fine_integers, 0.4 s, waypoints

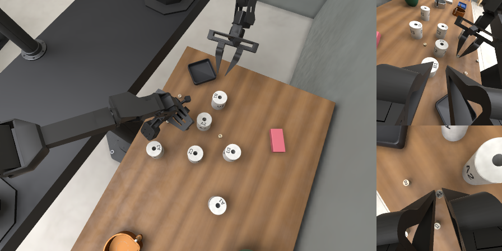R 356 101 38, 10 39 -92, 97 -24 0, 12. L 412 251 131, 16 -79 -59, -98 -20 0, 22. Camera 521 -93 676, -18 24 -95, 84 54 -3
35604,10080,3758,-22431,-17660,-4694,1189,41195,25092,13137,18431,-15028,9362,2235

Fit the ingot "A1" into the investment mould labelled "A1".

39347,7078,8790,-22906,-16294,-5794,709,41190,25093,13140,18433,-15034,9362,2230
